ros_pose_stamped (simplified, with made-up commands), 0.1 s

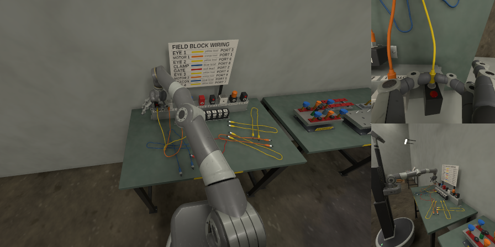R 812 242 126, 0 19 -98, -6 98 19, 5, tips 0 -17 157, 30 100 175, 0 12 159, -30 100 175. Base. Head -8 47. Camera 17 145 815, 68 -9 -73, -14 -99 0
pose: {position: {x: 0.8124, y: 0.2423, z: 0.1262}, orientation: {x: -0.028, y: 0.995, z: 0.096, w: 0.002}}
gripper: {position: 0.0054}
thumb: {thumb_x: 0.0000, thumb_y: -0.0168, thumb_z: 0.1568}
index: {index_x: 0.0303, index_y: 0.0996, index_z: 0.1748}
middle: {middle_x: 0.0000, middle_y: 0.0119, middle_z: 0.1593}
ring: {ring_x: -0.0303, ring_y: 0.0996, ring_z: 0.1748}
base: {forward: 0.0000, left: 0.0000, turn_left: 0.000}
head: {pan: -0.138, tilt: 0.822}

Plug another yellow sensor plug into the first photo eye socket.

pose: {position: {x: 0.8190, y: 0.2420, z: 0.1258}, orientation: {x: -0.029, y: 0.995, z: 0.095, w: 0.004}}
gripper: {position: 0.0000}
thumb: {thumb_x: 0.0000, thumb_y: -0.0046, thumb_z: 0.1505}
index: {index_x: 0.0303, index_y: 0.0994, index_z: 0.1749}
middle: {middle_x: 0.0000, middle_y: -0.0087, middle_z: 0.1463}
ring: {ring_x: -0.0303, ring_y: 0.0993, ring_z: 0.1749}
base: {forward: -0.0001, left: 0.0000, turn_left: 0.000}
